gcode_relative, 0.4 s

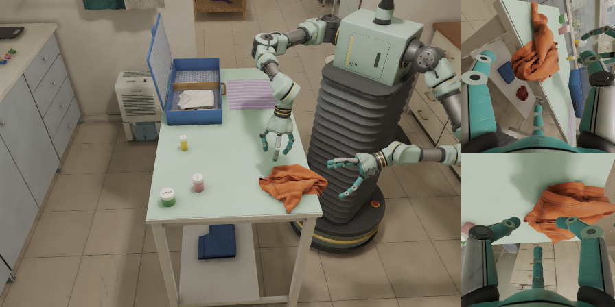R 624 -45 962, 22 6 -97, -8 100 5, 67, tips 0 -41 147, 35 21 147, -36 21 147. L 507 149 886, 67 -64 -37, 36 -16 92, 142, tips 0 81 147, 70 -40 147, -70 -40 147. Base. Camera 1492 515 1855, -56 -50 -66, -67 75 -1

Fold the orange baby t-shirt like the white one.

T1 G91 G1 X-3.4 Y5.5 Z-24.3 A-1.1 B5.1 C0.0 S56.8
T1 M100 (thumb) 0.0 4.5 -1.1
T1 M100 (index) -4.2 -2.7 -1.4
T1 M100 (middle) 4.2 -1.9 -1.1
